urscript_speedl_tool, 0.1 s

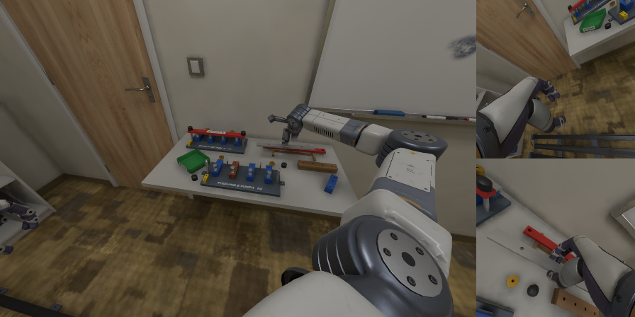R 236 444 690, -1 100 0, 21 0 98, 21, tips 15 28 124, 24 63 126, 6 64 125, -10 42 56, -22 42 51. L -507 371 189, 0 100 0, 14 0 -99, 41, tips 15 -19 124, 24 -75 125, 7 -75 126, -10 -40 66, -21 -39 60. Base. Head -41 37. Camera 527, 0 61 79, 100 0 0

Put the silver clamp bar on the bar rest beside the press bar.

speedl(in_tool([-0.147, 0.100, 0.122, 0.00, 0.00, 0.00]), a=5) # right
rq_move(239) # right
set_thumb([0.000, 0.000, 0.000]) # right
set_index([0.000, 0.000, 0.000]) # right
set_middle([0.000, 0.000, 0.000]) # right
set_ring([0.000, 0.000, 0.000]) # right
set_little([0.000, 0.000, 0.000]) # right
speedl(in_tool([0.000, 0.000, 0.000, 0.00, 0.00, 0.00]), a=5) # left
rq_move(146) # left
set_thumb([0.000, 0.000, 0.000]) # left
set_index([0.000, 0.000, 0.000]) # left
set_middle([0.000, 0.000, 0.000]) # left
set_ring([0.000, 0.000, 0.000]) # left
set_little([0.000, 0.000, 0.000]) # left
set_base([0.000, 0.000, 0.00])
set_head([0.00, 0.00])
